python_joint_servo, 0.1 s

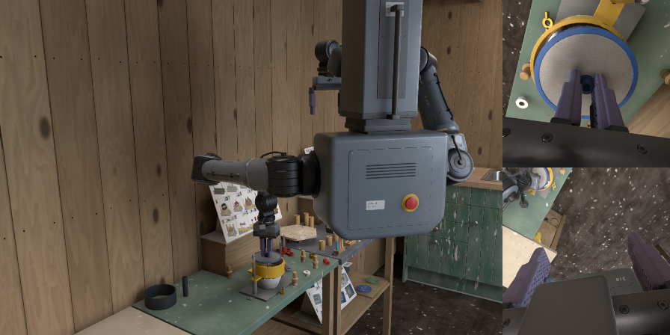R joints 157 0 -141 69 81 104 -63, 392 5 693, 0 0 -100, 0 -100 0, 94. L joints 87 41 -105 101 -73 -6 119, 466 218 142, 1 0 -100, 51 86 1, 16. Torso joints 756. Base. Camera -1065 506 774, 97 -15 -18, -16 -99 -2
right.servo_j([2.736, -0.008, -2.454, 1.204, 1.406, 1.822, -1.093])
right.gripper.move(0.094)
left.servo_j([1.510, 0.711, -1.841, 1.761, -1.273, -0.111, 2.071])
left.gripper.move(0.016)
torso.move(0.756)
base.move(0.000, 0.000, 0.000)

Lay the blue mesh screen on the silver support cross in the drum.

right.servo_j([2.735, -0.004, -2.448, 1.202, 1.394, 1.827, -1.101])
left.servo_j([1.524, 0.701, -1.856, 1.766, -1.265, -0.102, 2.085])
left.gripper.move(0.000)
torso.move(0.755)
